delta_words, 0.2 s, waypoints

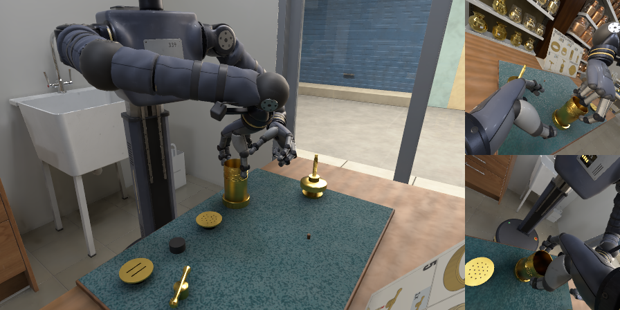R 2 301 653, 0 100 3, -51 -2 86, 63, tips 15 8 124, 24 86 125, 7 86 125, -10 40 66, -22 40 59. L 88 313 746, -61 41 -68, -75 0 67, 82, tips 15 2 124, 24 -95 125, 6 -95 125, -10 -40 66, -21 -39 59. Camera 1214, 0 39 92, 100 1 0

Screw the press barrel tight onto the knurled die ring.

R right 1 up 1 near 1 tipnear 1 ccw 24 close 1t500500500i500501500m500499500r500500499l500500499 L right 0 open 1t500501500i500500500m500500500r500500499l500500500
